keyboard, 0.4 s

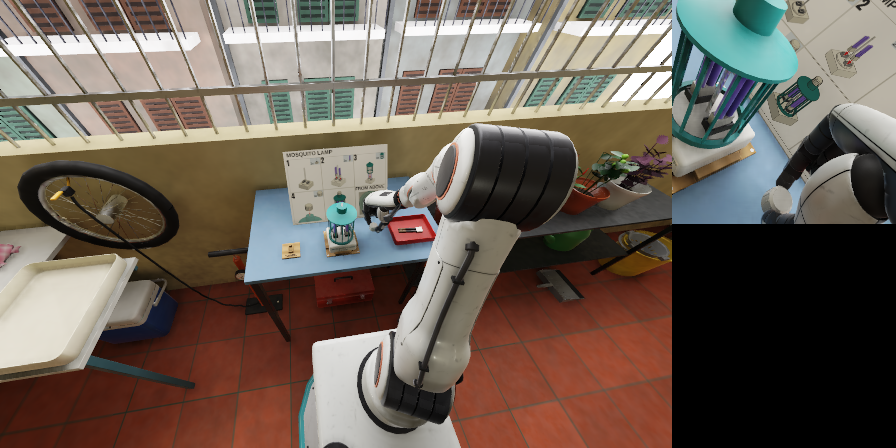R 151 678 588, 1 100 0, -61 0 79, 13, tips 22 43 176, 22 90 177, 9 64 89, -14 60 80, -31 59 73. Base. Head -9 49. Camera 1615, 0 75 66, 100 0 0

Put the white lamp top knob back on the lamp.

> a2 r78 x13
